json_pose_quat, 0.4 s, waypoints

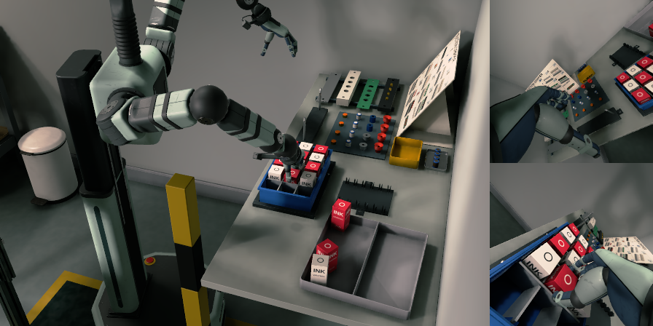R 525 -69 86, 3 7 -100, 27 96 7, 28, tips 12 11 105, 12 66 106, 6 37 53, -9 36 47. L 469 227 344, 0 0 -100, -100 0 0, 81, tips 13 10 103, 18 -89 104, 3 -89 105, -11 -90 102. Base. Camera 543 -1395 1076, -10 81 -58, 99 10 -3
{"right": {"position": [0.525, -0.069, 0.086], "rotation": [0.012, 0.137, 0.990, 0.035], "gripper": 0.028, "thumb": [0.012, 0.011, 0.105], "index": [0.012, 0.066, 0.106], "middle": [0.006, 0.037, 0.053], "ring": [-0.009, 0.036, 0.047]}, "left": {"position": [0.469, 0.227, 0.344], "rotation": [0.000, 0.707, -0.707, -0.001], "gripper": 0.081, "thumb": [0.013, 0.010, 0.103], "index": [0.018, -0.089, 0.104], "middle": [0.003, -0.089, 0.105], "ring": [-0.011, -0.090, 0.102]}, "base": [0.000, 0.000, 0.000]}

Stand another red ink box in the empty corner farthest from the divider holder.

{"right": {"position": [0.529, -0.081, 0.121], "rotation": [0.012, 0.148, 0.988, 0.032], "index": [0.013, 0.067, 0.106], "ring": [-0.009, 0.035, 0.048]}}
